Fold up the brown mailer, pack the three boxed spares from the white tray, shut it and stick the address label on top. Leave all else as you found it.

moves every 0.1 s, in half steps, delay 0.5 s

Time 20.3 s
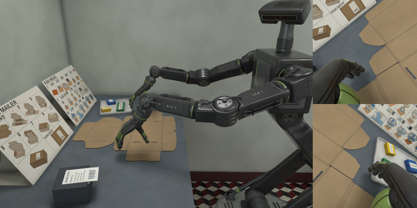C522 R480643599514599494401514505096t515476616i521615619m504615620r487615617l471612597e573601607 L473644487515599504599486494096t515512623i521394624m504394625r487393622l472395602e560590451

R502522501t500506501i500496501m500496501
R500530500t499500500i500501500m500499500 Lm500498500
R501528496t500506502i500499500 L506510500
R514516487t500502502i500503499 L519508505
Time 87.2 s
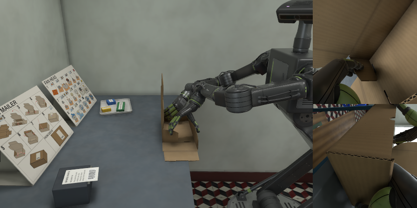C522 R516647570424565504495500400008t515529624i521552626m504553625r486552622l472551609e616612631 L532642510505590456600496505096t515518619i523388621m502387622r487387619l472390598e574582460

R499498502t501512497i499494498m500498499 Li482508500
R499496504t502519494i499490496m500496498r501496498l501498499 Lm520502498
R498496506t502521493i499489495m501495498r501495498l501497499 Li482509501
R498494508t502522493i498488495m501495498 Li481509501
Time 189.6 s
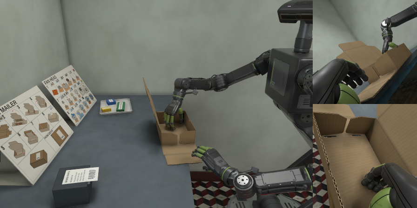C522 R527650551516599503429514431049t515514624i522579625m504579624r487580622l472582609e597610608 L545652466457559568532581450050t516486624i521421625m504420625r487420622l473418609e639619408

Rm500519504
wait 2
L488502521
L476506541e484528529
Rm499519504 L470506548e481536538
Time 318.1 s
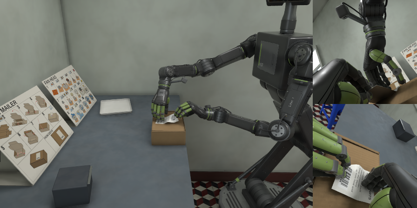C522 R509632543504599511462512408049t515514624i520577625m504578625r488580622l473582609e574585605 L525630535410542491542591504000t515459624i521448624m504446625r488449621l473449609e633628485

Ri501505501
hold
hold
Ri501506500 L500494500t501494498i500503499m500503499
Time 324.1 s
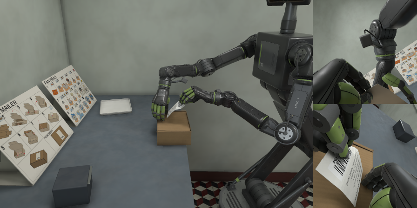C522 R509632543504599511463511408050t515514624i521579625m504579625r488580622l473582609e574585604 L530610534413549501549587499000t516460623i522450625m504449625r488454621l473451610e634627479

hold
R500492508
R491468510 L499502502
R469446506502500499500 L496524507
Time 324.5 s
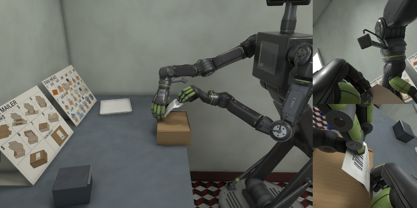C522 R509632543504599511463511408050t515514624i521579625m504580625r488580622l473582609e574585604 L528609534410542491542591505000t516460623i522450625m504449625r488454621l473451610e634628485

R458438501m501497499 L493546510
R471458500m501496498 L496552507
R492484500 L501546502
L510542503
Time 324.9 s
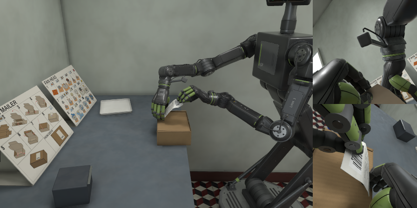C522 R508630544505599512462513408052t515514624i521580625m503583627r488580622l473582609e574583604 L528609534410542491542591505000t516460623i522450625m504449625r488454621l473451610e634628485

R508496500 L514538502
R533498501 L516534501
R560500500e510544559 L516530501
R566506500e515542558 L512522501
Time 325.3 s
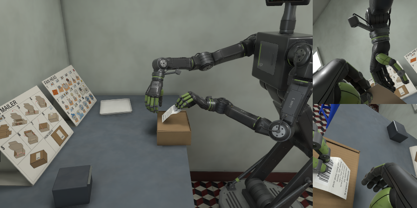C522 R502622544505599513463514408051t515514624i521580625m504580625r488580622l473582609e571574597 L527620535410542491542591505000t516460623i522450625m504449625r488454621l473451610e634628487

R559520498
R542534499 L502500499
R523540500
R511540499
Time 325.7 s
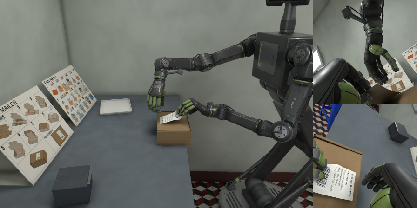C522 R508621544505599513463514408051t515514624i521580625m504580625r488580622l473582609e572579605 L530628535410542491542591505000t516460623i522450625m504449625r488454621l473451610e637629486

R504538499
R504526499
R505520504 Lt501486495i499507498m500506497r501502499
Ri500503501
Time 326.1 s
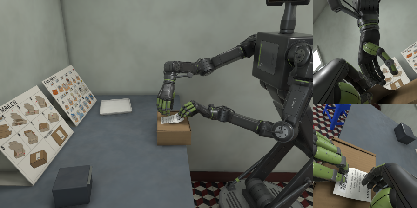C522 R517628544505599513463514408051t515514624i521580625m504580625r488580622l473582609e576587611 L530630535410542491542591505000t516460623i522450625m504449625r488454621l473451610e637629486

hold
Ri500504501
Ri500505501
Ri500506502
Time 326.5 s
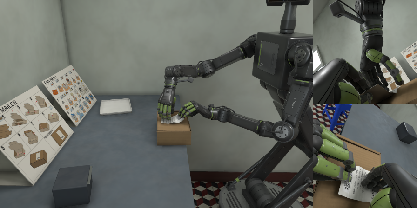C522 R517632543504599511463512408049t515514624i521577624m504580625r488580622l473582609e577589611 L530630535410542491542591505000t516461623i522451625m504448625r488453622l473451610e637629486

L500496500t501492498i499503499m501503499r500501499
Ri500507502 L500494500t500499500i500501500m500499500r500501500
Ri500508501 L498492499t500502500i500498500m500498500r500498500l500498500
R503518505 L498490499t500503499i500495500m499496499r500496500l500495500
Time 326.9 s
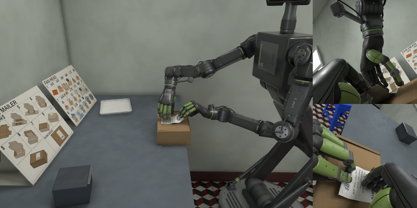C522 R517632543504599510463511408049t515514624i521576624m504580625r488580622l473582609e577589611 L530630535410542491542591505000t516461624i522451625m504449625r488453622l473451610e637629486

Ri500509501 L500492500t500509499i501483501m500488500r500485500l500489500
Lt499509499i500480500m500488500r500483500l499485501
Ri499510500 Lt499509499i500487499r500488500l500490500
Lt499508500i499496499r500494500l501494499
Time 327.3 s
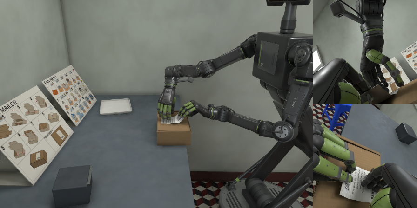C522 R517632543504599510463511408049t515514624i521576626m504580625r488580622l473582609e577589611 L530629535410542491542591505000t516465625i522451625m504448625r488452622l473451610e637629486

Ri499510500 Ll500496499
Ri499510500
Ri499511500 Lt500498500
Rm500499501 Lt500497500l500499500
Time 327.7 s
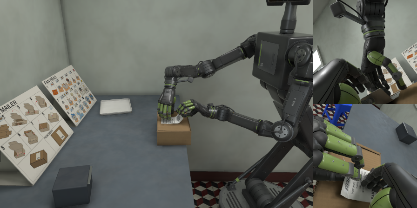C522 R517632543504599510463511408049t515514624i521577626m504580625r488580622l473582609e577589611 L529628535410542490542591505026t515476624i521434625m504436625r488436622l472437610e636629486

Lt500496500
Lt501495500
Ri500509501 Lt501495500
L502496499t501495500
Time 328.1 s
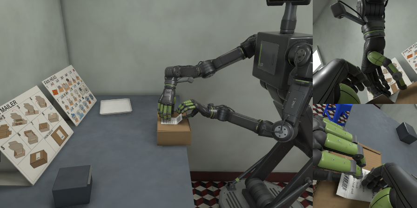C522 R517632543504599511463512408050t515514624i521579625m504580625r488580622l473582609e577589611 L530628535410542491542591505030t514480624i521435625m504435625r488434622l472433609e637629486

Ri501508501m499500501 L506496500
L511496499t500496499
L515496500t500495499
L515494500
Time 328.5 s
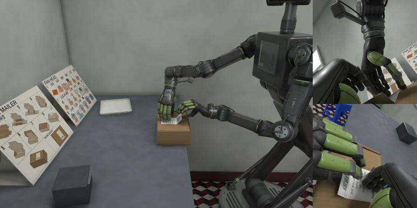C522 R517632543504599511463512408051t515514624i520580625m504579625r488580622l473582609e577589611 L530628535410542491542591505027t515477624i521435625m504435625r488434622l473432609e637629486

Ri500508500 L515492500t500493498
L516492501
Ri500506500m500502500 Lt500492498
Lt500497500
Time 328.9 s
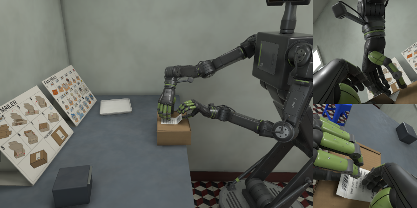C522 R517632543504599511463511408050t515514624i521580626m504578625r488580622l473582609e577589611 L531628535410542490542591505028t515478625i521435625m504435625r488434622l473432609e638629486

Ri499504500 L499500498
hold
Ri499503500
Rm501502500
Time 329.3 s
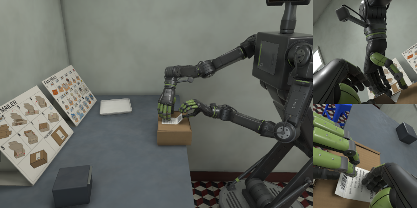C522 R517632543504599511463511408051t515514624i521582626m503579626r488580622l473582609e577589611 L533627535410542491542591505022t515472623i521435625m504435625r488434622l473432609e639629485

Ri500502500 L501500498
hold
hold
R503502503i499501500m500502501 L535496495499502498500
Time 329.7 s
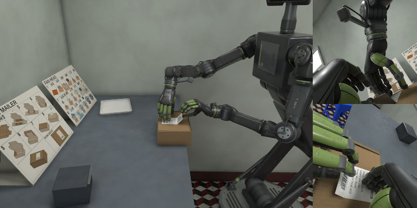C522 R517632543504599511463511408051t515514624i521582625m504579625r488580622l473582609e577589611 L533627535410542491542591505022t515472624i521435625m504435625r488434622l473432609e639629485

R501490502 L564496493500506494500e547502468
R501478502504502499500i499500500 L560502492500512485500e543498460
R498470499i500498500m499500500 L540508491498516477500
R485478500i501497500m500499499 L527512491497518472500
R473490501 L523512494497520472500
R466496501m500499500 L521514493499522475500
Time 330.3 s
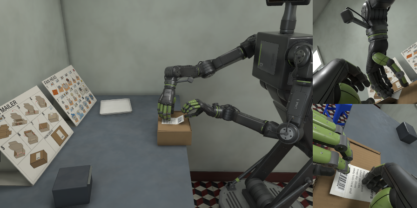C522 R517632543505599512463513408052t515514624i521582625m504581626r488580622l473582609e576589611 L540628534411545492544590504022t515472624i521435625m504435625r488434622l473432609e645630481

R466498503 L521516493499522475500
R466496503 L518522495499520475500
R468496501 L513534498498518477500
R480496503 L501548498498510485500
